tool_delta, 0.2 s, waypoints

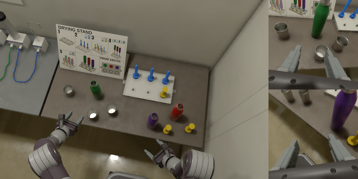R 119 1233 173, -47 69 55, 76 1 64, 70. L -283 1219 332, 28 61 74, 93 1 -36, 56. Base. Camera 2193, 2 93 37, 100 -2 0

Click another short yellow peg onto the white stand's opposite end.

R477547497489498510500 L500500500 B500500500
